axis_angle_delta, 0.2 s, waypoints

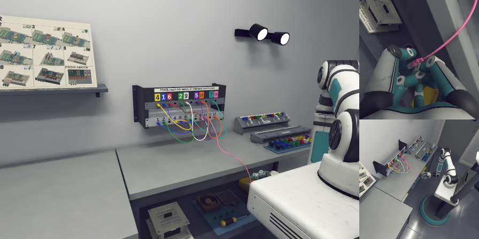R 458 -128 784, 84 38 -40, 39 -92 -5, 32, tips 0 -23 147, -14 4 114, 14 20 147, -15 19 147, 21 7 89. Base. Camera -106 509 1308, 88 -40 -27, -41 -91 2

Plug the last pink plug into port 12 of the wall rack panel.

position: -0.3 -0.2 -0.1; rotation: 0.34 -0.94 0.00 2.1; gripper: 3.1; thumb: 0.0 0.1 -0.1; index: -0.4 0.2 -0.7; middle: 0.0 0.0 0.0; ring: -0.1 0.1 0.1; little: 0.0 -0.1 0.4
base: 0.0 0.0 0.0
